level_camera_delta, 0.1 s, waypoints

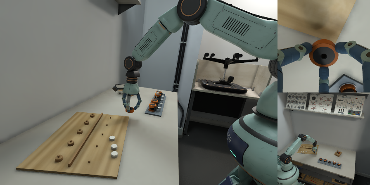R -24 313 724, 0 100 -1, 20 1 98, 44, tips 0 -30 146, 26 15 146, -26 16 146. Base. Camera 391, 2 29 96, 100 -9 0

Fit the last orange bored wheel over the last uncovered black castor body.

R555491587500506500485t500511496i486493494m513492495 B500500500
